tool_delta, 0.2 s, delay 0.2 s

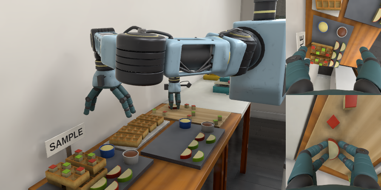R 152 453 1344, 0 100 1, 1 1 -100, 23, tips 19 -20 131, 19 19 131, -19 20 131, -19 -20 131. L -116 270 773, 0 100 0, 96 0 -29, 112, tips 19 71 128, 19 -71 128, -19 -71 128, -19 71 128. Base. Camera 1331, -1 28 96, 100 4 0

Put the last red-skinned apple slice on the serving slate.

R500500499500500500481t500506498i500491497m500491498r500509498 L500500500t500500499i500500500m500500500r500500499 B500500500
